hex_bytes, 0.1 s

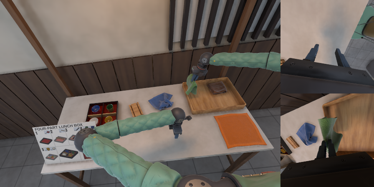R 340 878 899, -30 95 -2, 95 31 6, 8. L 137 951 485, 0 100 0, 7 0 -100, 55. Base. Camera 1878, -8 74 67, 99 10 0

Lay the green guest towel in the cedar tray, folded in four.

87C847859830805817F528008008008008008007F4800800800
